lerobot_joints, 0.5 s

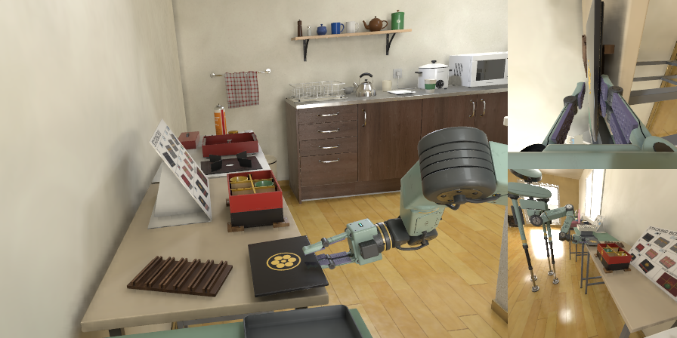R joints -83 112 123 135 -18 -102 137, 604 377 836, 37 91 -19, -8 -17 -98, 24. Torso joints 574. Base. Camera -78 847 1290, 86 -43 -28, -46 -88 -7
{"j1.pos": -83.3, "j2.pos": 111.7, "j3.pos": 122.8, "j4.pos": 134.6, "j5.pos": -17.6, "j6.pos": -102.0, "j7.pos": 137.4, "grip.pos": 20, "t1.pos": 573.8, "forward.pos": 0.0, "left.pos": 0.0, "turn_left.pos": 0.0}

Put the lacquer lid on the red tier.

{"j1.pos": -83.7, "j2.pos": 112.4, "j3.pos": 121.9, "j4.pos": 134.8, "j5.pos": -18.4, "j6.pos": -101.6, "j7.pos": 137.8, "grip.pos": 20, "t1.pos": 573.8, "forward.pos": 0.0, "left.pos": 0.0, "turn_left.pos": 0.0}
